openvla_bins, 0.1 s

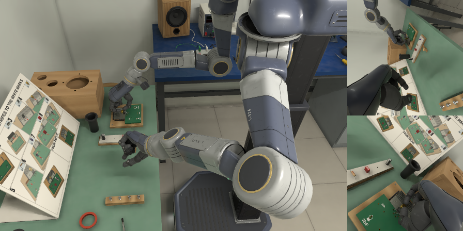R -220 -18 1208, 0 72 69, -91 28 -30, 1, tips 18 34 107, 19 56 108, 7 45 63, -10 43 56, -22 42 51. L -145 135 876, -67 64 38, 24 67 -71, 4, tips 15 -33 125, 16 -60 125, 6 -44 74, -10 -40 66, -21 -39 59. Base. Camera 855, 1 -72 -69

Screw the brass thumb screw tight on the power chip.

128 128 128 128 149 147 1 128 128 128 128 128 128 128 128 128 128 128 128 128 128 128 128 128 128 128 128 128 11 128 128 128 128 128 128 128 128 128 128 128 128 128 128 128 128 128 128
